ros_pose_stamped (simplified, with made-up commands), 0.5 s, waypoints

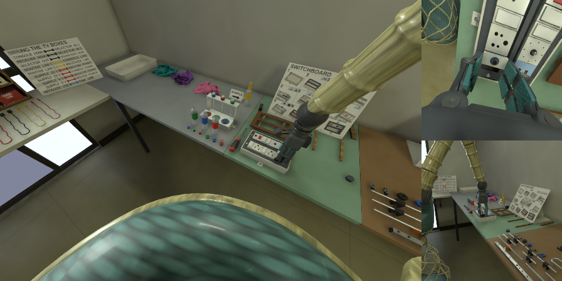R 558 -180 76, -1 -1 -100, 97 -24 -1, 43. Base. Camera 123 24 602, 60 20 -77, 31 -95 0
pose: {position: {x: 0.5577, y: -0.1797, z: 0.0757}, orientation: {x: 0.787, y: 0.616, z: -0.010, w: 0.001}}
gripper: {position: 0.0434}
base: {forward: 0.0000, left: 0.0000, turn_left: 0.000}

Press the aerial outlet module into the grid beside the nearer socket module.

pose: {position: {x: 0.5577, y: -0.1808, z: 0.0594}, orientation: {x: 0.787, y: 0.617, z: 0.000, w: 0.000}}
gripper: {position: 0.0337}
